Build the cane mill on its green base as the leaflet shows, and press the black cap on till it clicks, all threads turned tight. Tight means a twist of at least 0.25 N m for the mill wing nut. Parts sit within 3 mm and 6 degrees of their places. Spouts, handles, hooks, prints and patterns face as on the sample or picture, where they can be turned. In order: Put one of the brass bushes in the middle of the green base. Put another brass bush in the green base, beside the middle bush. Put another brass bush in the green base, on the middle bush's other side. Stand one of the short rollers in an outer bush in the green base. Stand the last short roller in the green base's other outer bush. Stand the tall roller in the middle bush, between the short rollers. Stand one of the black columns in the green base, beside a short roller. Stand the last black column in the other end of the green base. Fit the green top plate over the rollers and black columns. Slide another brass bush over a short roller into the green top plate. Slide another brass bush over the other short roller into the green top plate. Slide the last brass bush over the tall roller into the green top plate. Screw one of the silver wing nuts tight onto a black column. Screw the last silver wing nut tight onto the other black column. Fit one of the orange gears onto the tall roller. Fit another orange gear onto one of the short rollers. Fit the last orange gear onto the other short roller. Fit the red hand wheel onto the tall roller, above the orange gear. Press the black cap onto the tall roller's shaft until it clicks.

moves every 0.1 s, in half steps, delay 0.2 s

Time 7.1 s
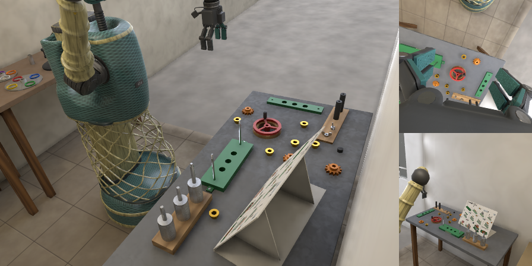C536 R504620567499600500549500587112e394540524

hold
R500496500
R500486500e500486500
R498470501e500470500
R500458503e500458500
R500448503e498456501
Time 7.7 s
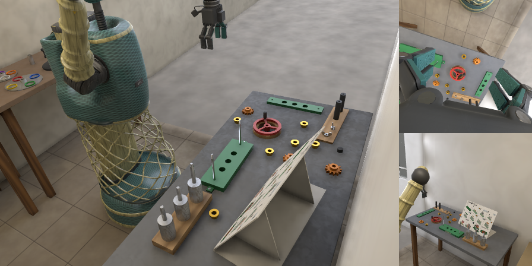C536 R504616567499600500550500587112e394537524

R500450500e498456501
R500456500e498458501
R500460500e500460500
R500460500e500460500
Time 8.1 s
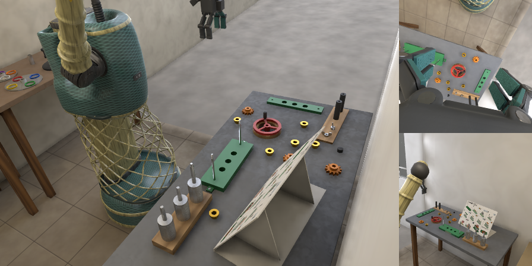C536 R504606567499600500549500587112e394528524

R500460500e500460500
R500462500e500460500
R500460500e500460500
R501458502e500460500
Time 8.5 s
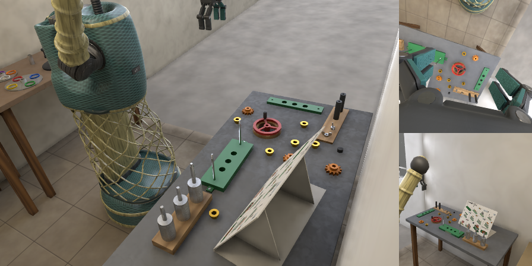C536 R504597567499600500550500587112e393519524

R500460503e500460500
R498466501e502460499
R500474500e503462498
hold
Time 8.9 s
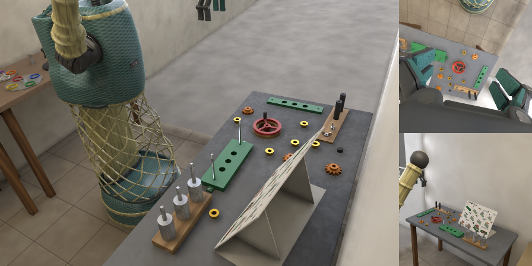C536 R504589567499600500549500587112e394510524

hold
hold
hold
hold
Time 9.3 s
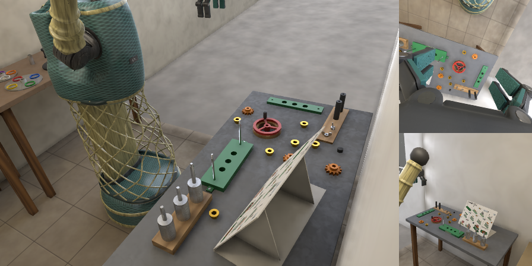C536 R504588567499600500550500587112e394508524

hold
B504500500
R500498500 B513500499
B525500498
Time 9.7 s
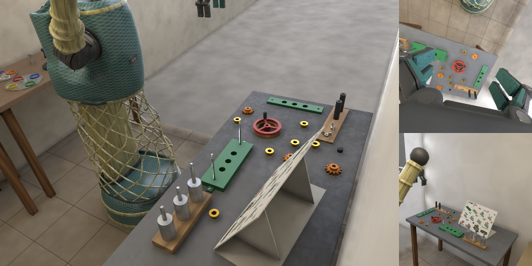C536 R504587567499600500549500587112e394508523

B536500497
B545500497
B552500496
B558500496
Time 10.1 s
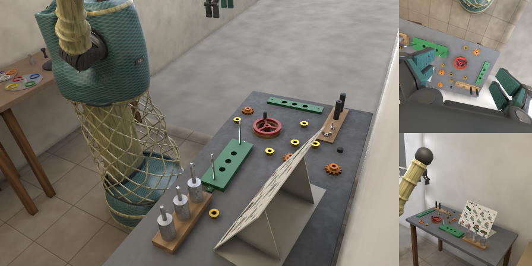C536 R516587559499600500550500587112e406508516

B562500496
B564500495
B564500495
B562500496
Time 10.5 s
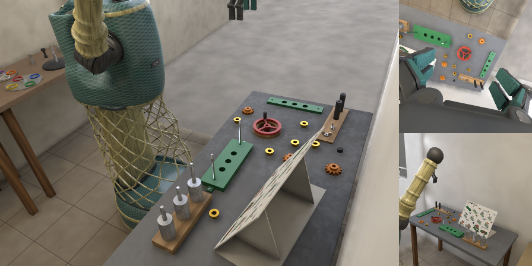C536 R538587544499600500551500586112e427508503

B557500496
B550500496
B542500497
B532500497
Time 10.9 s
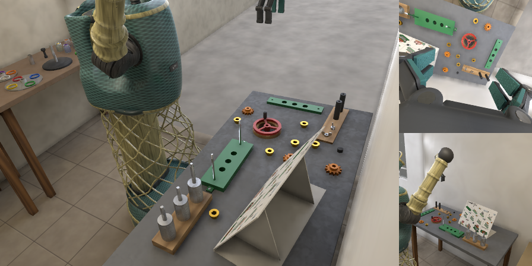C536 R558587530499600501552500585112e447508490

B522500498
B510500499
hold
hold
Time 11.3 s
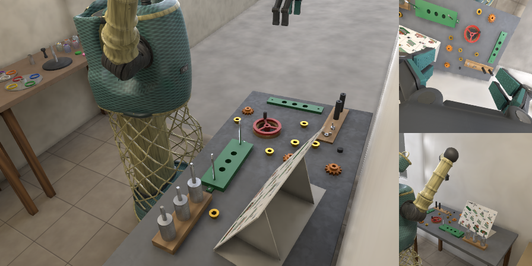C536 R567588523499600501553500585112e455508484

hold
hold
hold
hold
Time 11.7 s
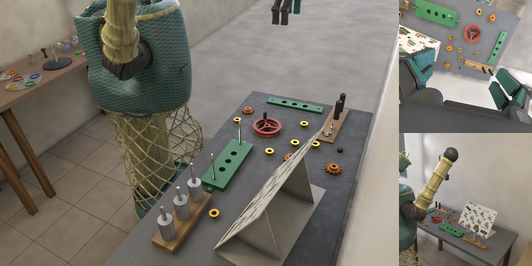C536 R566587524499600500553500585112e455508484

R495518497500496500500
R493540488500492500460
R491568479500490500460
R487586475500486500460e506524464
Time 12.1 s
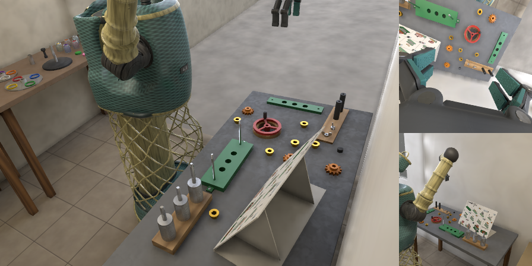C536 R565591523499600500550500586108e455509483

R485598476500486500465e511530457
R487600475500486500500e514530460
R487600475499486498500e515530465
R487600477499484498500
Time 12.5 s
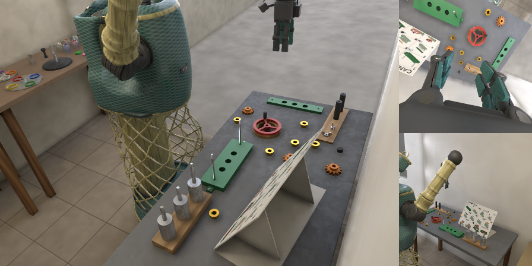C536 R562612517499600501541500591054e457514475

R484600477500486500500
R485600476500486500500e521534469
R485602476500486500500e524538470
R487602477500486500500e527538473
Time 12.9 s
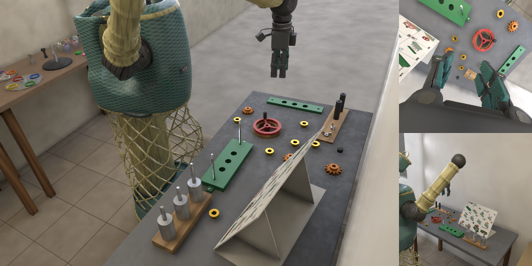C536 R559634512499600500531500595054e461521468

R487600477499486498500e528538474
R487600477499486498500e529538476
R485600476500486500500e532540479
R487600477500486500500e533542481
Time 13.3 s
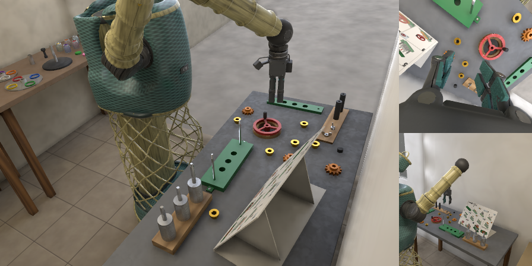C536 R556656507500600500521500598054e468530462

R487602477499486498500e534544482
R487602477499486498500e536546484
R488598479500488500500e538546487
R488592482500488500500e538544489
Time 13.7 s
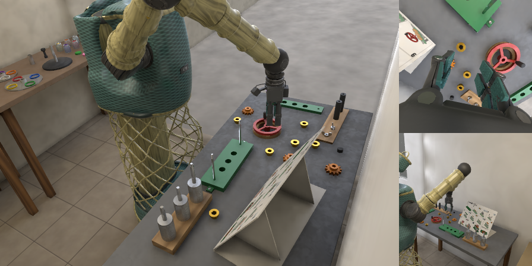C536 R553678502500600500510500599054e475540458

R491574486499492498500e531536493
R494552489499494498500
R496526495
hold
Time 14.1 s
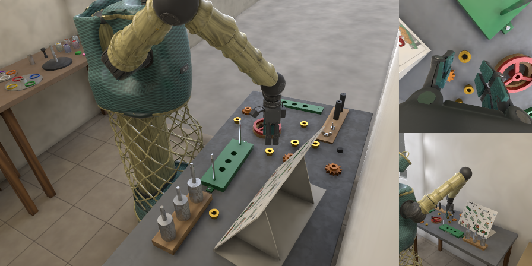C536 R551694499500600500503500600054e482548456

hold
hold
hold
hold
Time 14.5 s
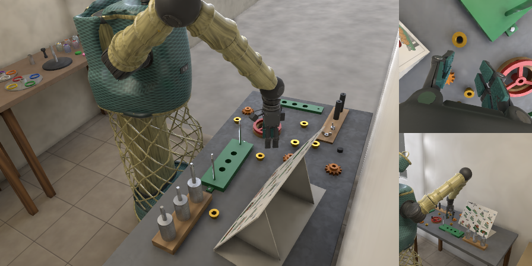C536 R551695499500600500503500600054e482548456

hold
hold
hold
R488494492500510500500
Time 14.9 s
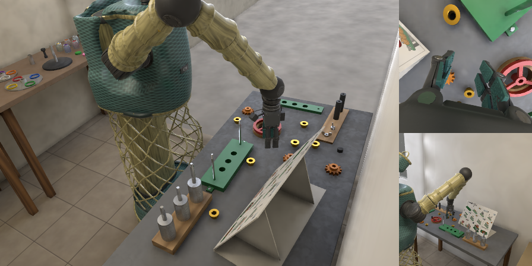C536 R551695499500600500503500600054e482548456

R474490485500518500500
R462490479500526500500
R456494474500530500500e466478494
R454496473500532500500e465480492
